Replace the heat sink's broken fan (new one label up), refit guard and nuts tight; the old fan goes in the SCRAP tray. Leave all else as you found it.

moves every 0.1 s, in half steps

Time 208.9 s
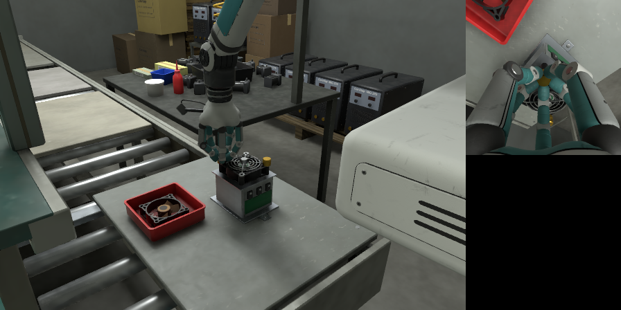C526 R495604463499600500591501541015t500485646i515494646m510513647r491513646l486496647e536469402

R503496501500532500500
R503498501500524500500
R503496501500524500500i484512489m489486490r507482489l519504489
R503496501500524500500m488486490r509485490l519503489
R503498501500524500500
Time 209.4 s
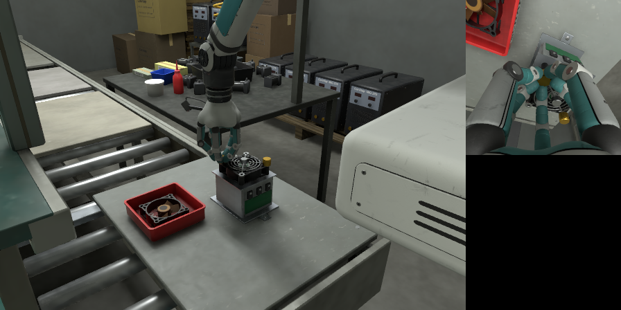C526 R495604462500600500599500513015t500485646i515495646m511512647r489511646l486497646e536470402

R502498499500494500500m487486489r511487490l519502489
Ri482507489
hold
Ri481505489m487486490r513489490
hold
Rt500508496i487503493m491491494r509493494l512503493
Rt500502499i497501499m498498499r502498499l503501499
Rt500499500i501500500m501500500r499500500l499500500
hold
